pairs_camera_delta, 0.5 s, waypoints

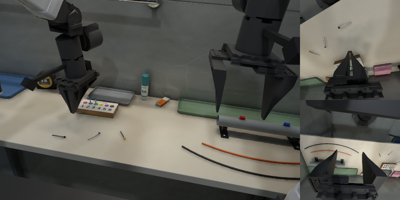R 158 16 368, -9 87 48, -98 -16 11, 75. L -220 26 607, 3 83 56, -89 -23 39, 4. Camera 382, 7 -87 -49

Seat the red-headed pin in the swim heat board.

R: position x=+0 y=+0 z=+0 rotation rx=-0.1 ry=+0.0 rz=+0.0 | L: position x=+19 y=-9 z=+14 rotation rx=-12.6 ry=-16.3 rz=+0.1 grip=-4
